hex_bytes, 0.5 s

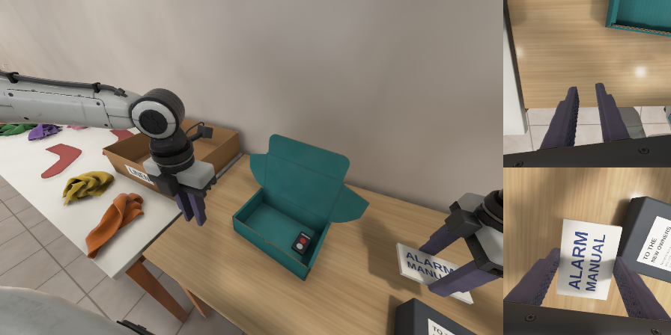R 387 389 151, 1 100 0, -47 0 -88, 75. L -138 350 252, 0 100 0, 94 0 -35, 25. Base. Camera 511, 0 61 79, 100 0 0

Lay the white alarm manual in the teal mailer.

28FA668007EC7FE88D72F800800800800800800CEE800800800
